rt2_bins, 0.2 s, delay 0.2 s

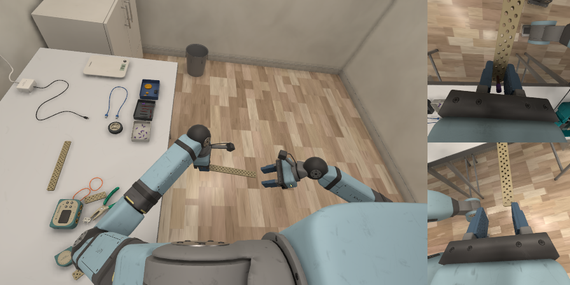R 406 4 163, 7 77 -63, 100 -9 0, 46. L 453 232 147, -5 -21 -98, -99 11 2, 24. Camera 61 308 871, 56 -13 -82, -2 -99 14

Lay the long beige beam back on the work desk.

0 123 123 128 128 128 128 129 114 153 127 128 128 115 252
